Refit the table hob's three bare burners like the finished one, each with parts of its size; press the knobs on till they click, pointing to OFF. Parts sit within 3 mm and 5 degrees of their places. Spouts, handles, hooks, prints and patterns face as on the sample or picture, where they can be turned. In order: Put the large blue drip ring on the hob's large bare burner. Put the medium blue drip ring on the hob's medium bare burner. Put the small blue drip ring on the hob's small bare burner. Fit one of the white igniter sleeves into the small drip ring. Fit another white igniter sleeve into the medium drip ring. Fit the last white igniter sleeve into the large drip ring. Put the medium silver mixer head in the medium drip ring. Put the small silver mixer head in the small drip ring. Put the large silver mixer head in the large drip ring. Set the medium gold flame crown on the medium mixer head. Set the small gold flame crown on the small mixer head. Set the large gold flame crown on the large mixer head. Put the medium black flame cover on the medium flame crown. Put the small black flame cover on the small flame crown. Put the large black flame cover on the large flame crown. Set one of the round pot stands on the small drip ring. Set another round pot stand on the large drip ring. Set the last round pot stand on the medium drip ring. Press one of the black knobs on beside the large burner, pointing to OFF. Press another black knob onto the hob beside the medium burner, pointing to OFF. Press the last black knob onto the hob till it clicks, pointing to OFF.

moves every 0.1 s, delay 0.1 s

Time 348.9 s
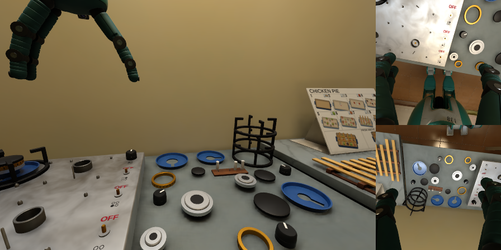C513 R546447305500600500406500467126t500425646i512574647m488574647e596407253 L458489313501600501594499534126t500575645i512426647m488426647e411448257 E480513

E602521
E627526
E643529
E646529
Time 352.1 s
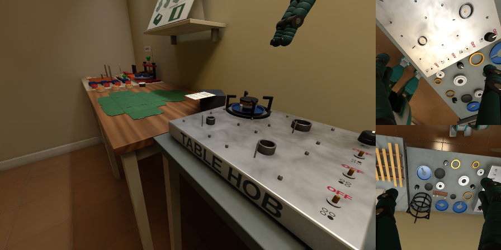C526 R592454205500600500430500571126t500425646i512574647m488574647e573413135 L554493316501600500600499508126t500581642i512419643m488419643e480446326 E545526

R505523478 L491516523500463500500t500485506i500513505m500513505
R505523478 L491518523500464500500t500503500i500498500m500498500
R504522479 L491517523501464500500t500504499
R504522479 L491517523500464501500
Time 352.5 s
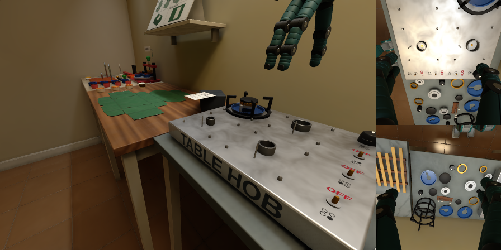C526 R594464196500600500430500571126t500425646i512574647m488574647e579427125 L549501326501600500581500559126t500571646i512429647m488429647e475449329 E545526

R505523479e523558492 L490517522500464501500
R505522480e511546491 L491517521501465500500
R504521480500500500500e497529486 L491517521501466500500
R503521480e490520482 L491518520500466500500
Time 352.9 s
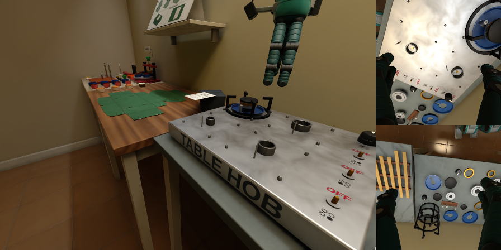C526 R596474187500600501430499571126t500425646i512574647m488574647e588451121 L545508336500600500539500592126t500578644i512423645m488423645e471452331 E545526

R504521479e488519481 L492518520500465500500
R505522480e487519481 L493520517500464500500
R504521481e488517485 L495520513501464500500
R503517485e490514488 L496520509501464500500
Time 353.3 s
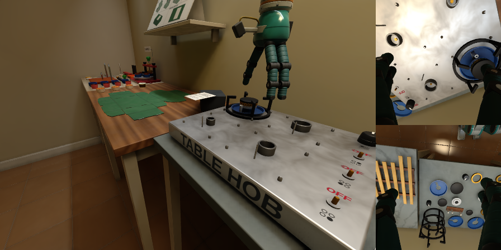C526 R598484178500600501430499571126t500425646i512574647m488574647e583460112 L542516344500600500488501599126t500578644i512423645m488423645e468456332 E545526

R502511489 L498515507501465500500
R501506494 L498511504500476500500
hold
hold
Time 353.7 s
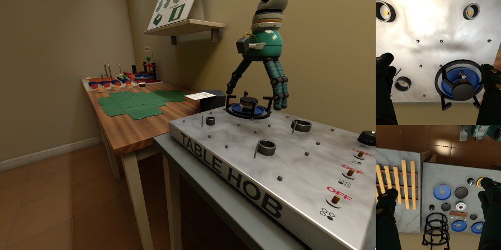C526 R599489172500600501430499571126t500425646i512574647m488574647e580465109 L541523347500600500444500583126t500578644i512423645m488423645e468458333 E545526

hold
B501499499
B503495495
B507490488
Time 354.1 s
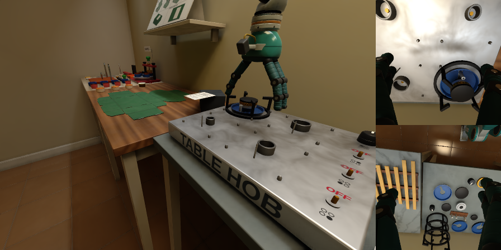C526 R599489172500600500430500571126t500425646i512574647m488574647e580465109 L541523347500600500443500582126t500578644i512423645m488423645e467458333 E545526

B511483481
B515478475
B518473470
R501501500 B521469466
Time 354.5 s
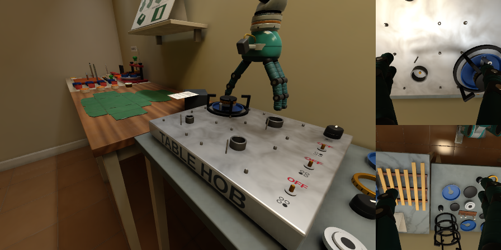C526 R599489172500600500430500571126t500425646i512574647m488574647e580465110 L541523347500600500443500582126t500578644i512423645m488423645e465458333 E545526

B523466463
B523464461
B523464460
B523465461
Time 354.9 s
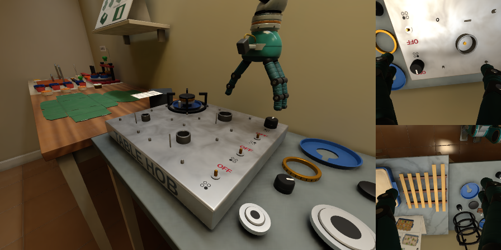C526 R599489173500600500430500571126t500425646i512574647m488574647e579465110 L541523347500600500443500582126t500578644i512423645m488423645e463458333 E545526

B522467463
B520470466
B517473471
B514478476
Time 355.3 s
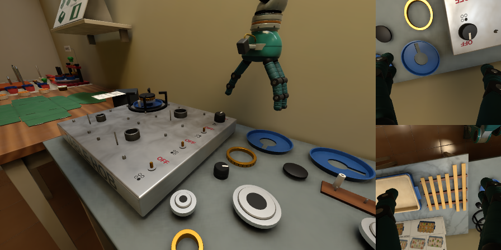C526 R599489173500600501430499571126t500425646i512574647m488574647e579465110 L541523347500600500443500582126t500578644i512423645m488423645e464458333 E545526

B511484482
B507490488
hold
hold
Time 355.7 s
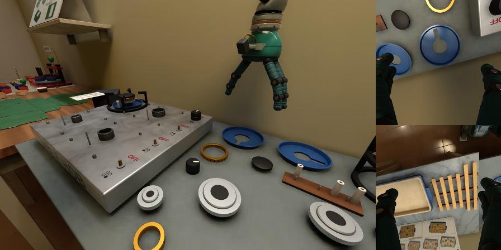C526 R599489173500600501430499571126t500425646i512574647m488574647e580465109 L541523347500600500443500582126t500578644i512423645m488423645e467458333 E545526

hold
L499514501 B500500499
L500529501
L500541502
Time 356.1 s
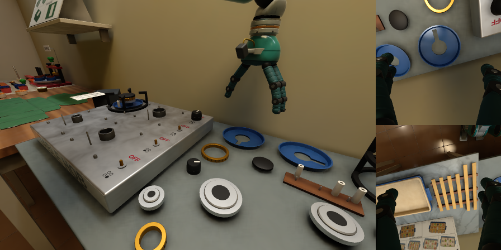C526 R599489173500600500430500571126t500425646i512574647m488574647e580465109 L541527347500600500443500582126t500578644i512423645m488423645e468459333 E545526

L499544503500499500500
L498540502
L499530501
L500516500
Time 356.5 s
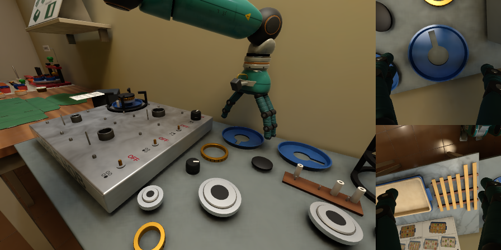C526 R599489173500600500430500571126t500425646i512574647m488574647e580465109 L540544348500600500442500582126t500578644i512423645m488423645e469468333 E545526

hold
hold
L500500500
L500501500t500497501i500503501m500503501
L499506501t500492503
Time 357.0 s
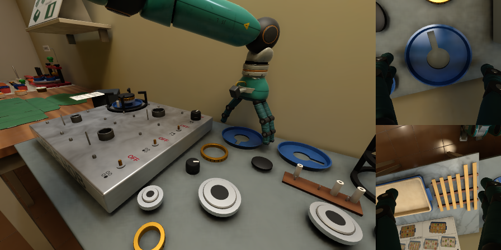C526 R599489173500600500430500571126t500425646i512574647m488574647e580465109 L540547348500600500442500582126t500578644i512423645m488423645e470471332 E545526

L499512501t500497501
L499513501t500494502i500505502m500505502
L500509500t500502500i500501501m500501501
hold
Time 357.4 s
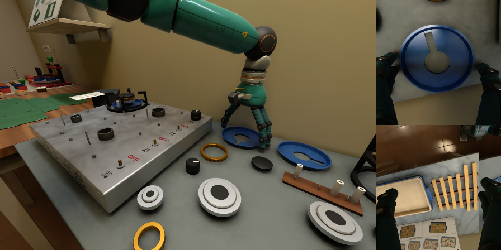C526 R599489173500600500430500571126t500425646i512574647m488574647e580465109 L540551349500600500442500582126t500572646i512427647m488427647e470473332 E545526

L500501500
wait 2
Lt500492500i500508500m500508500
Lt500488500i500512500m500512500
L499500500i500511499m500511499
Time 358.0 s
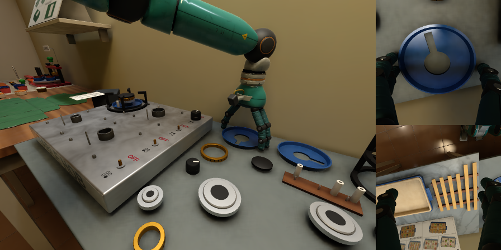C526 R599489173500600500430500571126t500425646i512574647m488574647e580465109 L540552349500600500442500582121t500570646i512432647m488432647e470473332 E545526

Li500501500m500501500
Lt500498502
Lt500495503i500503502m500503502
Lt500494503i500507503m500507503
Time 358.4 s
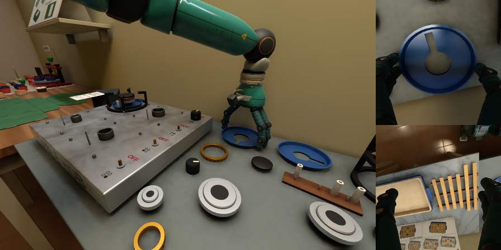C526 R599489173500600500430500571126t500425646i512574647m488574647e580465109 L540552349500600500442500582117t500567646i512433647m488433647e470473332 E545526

Lm500506502
Lt500491501i500508501m500508501
hold
hold
Lt500490502i500506501m500506501
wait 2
L498485501
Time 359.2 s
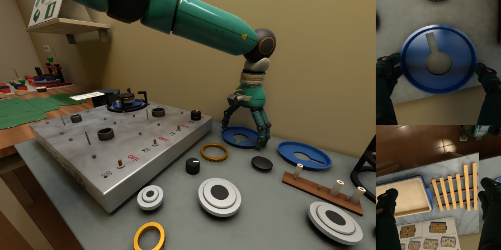C526 R599489173500600500430500571126t500425646i512574647m488574647e580465109 L540552349500600500442500582115t500568646i512435647m488435647e470473332 E545526

L494469502
L487457503501499499500
L477455505500499500500
L468457508
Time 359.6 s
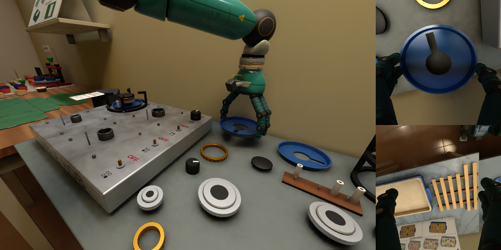C526 R599489173500600500430500571126t500425646i512574647m488574647e580465109 L537541349500600501442500581115t500567646i512435647m488435647e465467334 E545526

L461463509
L455474511500499500500
L450484512
L447492512499499501500
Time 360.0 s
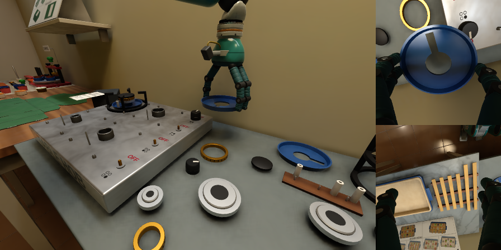C526 R599489173500600501430500571126t500425646i512574647m488574647e580465109 L520525353501600501441500581115t500567646i512435647m488435647e448458336 E545526

L446495513
L447498513499499500500
L447500513
L448502512
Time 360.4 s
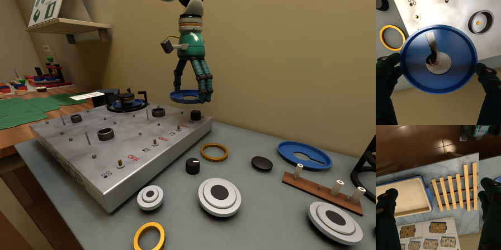C526 R599489173500600500430500571126t500425646i512574647m488574647e580465109 L497523359500600500440500580115t500567646i512435647m488435647e427454334 E545526

L452505511500499500500
L464512509
L478517505e489498495
L490512502500500501500
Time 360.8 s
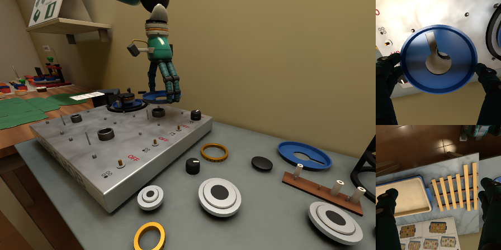C526 R599489173500600501430500571126t500425646i512574647m488574647e580465109 L477525364501600500439500580115t500567646i512435647m488435647e412452329 E545526

L497503501
L500501500
hold
hold
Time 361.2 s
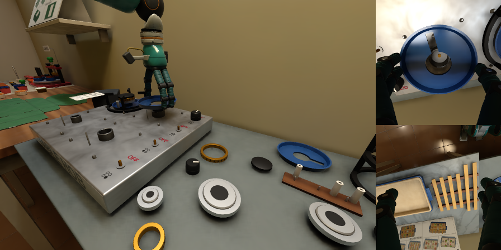C526 R599489173500600500430500571126t500425646i512574647m488574647e580465109 L475529364500600500439500580115t500567646i512435647m488435647e411452329 E545526

hold
L500500501
L499502502500499500500
L499508501
L500513500
L500512500
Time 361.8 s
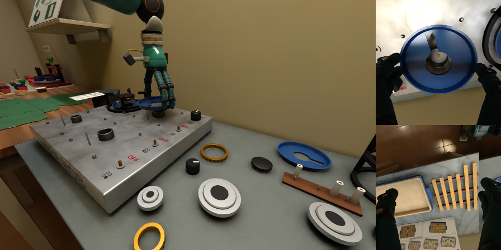C526 R599489173500600500430500571126t500425646i512574647m488574647e580465109 L474531365500600500439500579115t500567646i512435647m488435647e412452329 E545526

L500509500
L500509500
L500509500
L500509500
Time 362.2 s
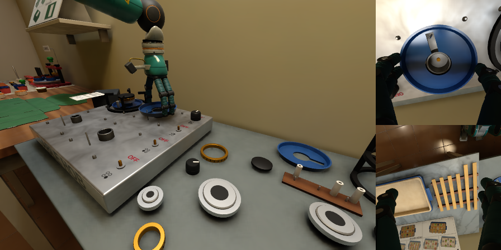C526 R599489173500600500430500571126t500425646i512574647m488574647e580465109 L474535365500600500439500579115t500567646i512435647m488435647e413454330 E545526

L500508500
L500506500
L500503500
L500501500
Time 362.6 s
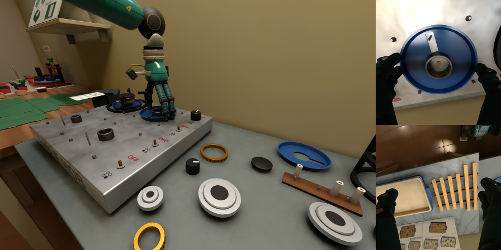C526 R599489173500600500430500571126t500425646i512574647m488574647e580465108 L474539365500600500439500579115t500567646i512435647m488435647e413455330 E545526

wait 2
Lt500495501i500503501m500503501
Lt500499500i500500501m500500501
L500499500t500502500i500499500m500499500
L500498500t500503500i500498500m500498500
L500495500t500504500i500497500m500497500
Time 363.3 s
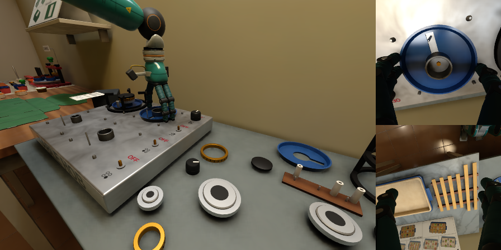C526 R599489173500600500430500571126t500425646i512574647m488574647e580465109 L474539365500600500439500579118t500569646i512434647m488434647e413455330 E545526

L501491500t500504500i500495500m500495500
L507484498500501500500i500496500m500496500
L516479494500502500500t500501500
L532481489500503500500m500499500
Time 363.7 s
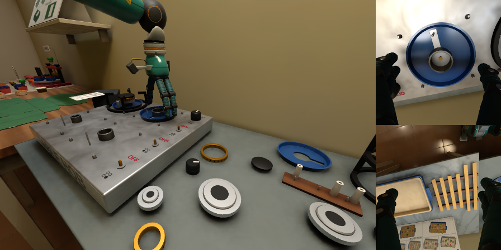C526 R599489173500600500430500571126t500425646i512574647m488574647e580465108 L477534364500600500439500580126t500574646i512428647m488429647e413454330 E545526

L545486485500503500500
L552492483500503500500
L553496483500503500500e542505511
L554499483500503500500e545504509
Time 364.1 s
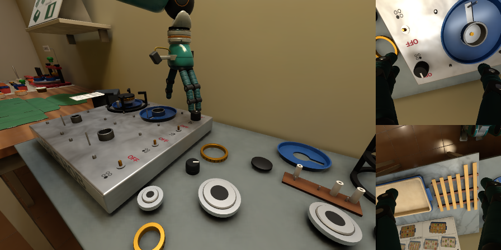C526 R599489173500600500430500571126t500425646i512574647m488574647e580465109 L496528358500600500443500582126t500574645i512428647m488428647e424455334 E545526

L554501482500503500500
L553502482500503500500
L553504482500503500500
L553507482500503499500
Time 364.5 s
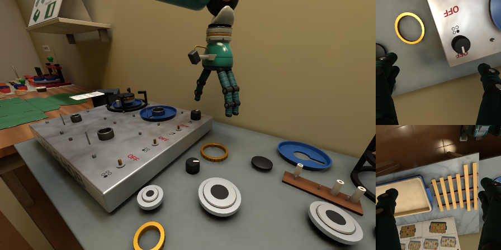C526 R599489173500600500430500571126t500425646i512574647m488574647e580465109 L519529350500600500447500585126t500574645i512428647m488428647e444458337 E545526

L552509481501503499500
L552510480501503500500
L551511478500503500500
L550513478500503499500
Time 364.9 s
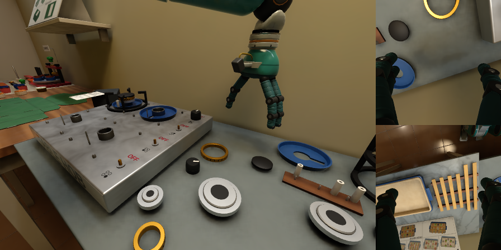C526 R599489173500600500430500571126t500425646i512574647m488574647e580465109 L542532341500600500451500587126t500574645i512428647m488428647e466462334 E545526

L549514477500503499500
L548515476501503500500
L544517477501503500500
L532521482500503499500
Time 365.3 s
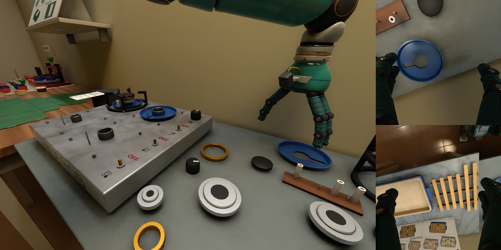C526 R599489173500600500430500571126t500425646i512574647m488574647e580465109 L563539331499600500455500589126t500574645i512428647m488428647e488468324 E545526

L518522489500503499500
L508515496
hold
hold
